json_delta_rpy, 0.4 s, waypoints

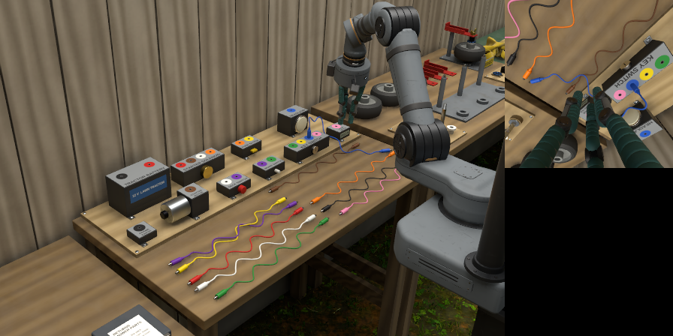R 610 -249 131, 14 -11 -98, 7 99 -10, 21. Base. Camera -401 1159 937, 61 -61 -50, -70 -71 1

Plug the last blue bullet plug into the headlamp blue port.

{"arm": {"position": {"x": -27.9, "y": -56.7, "z": -10.0}, "rotation": {"roll": -12.6, "pitch": 22.1, "yaw": 8.5}}, "base": {"forward": 0.0, "left": -0.2, "turn_left": 0.0}}
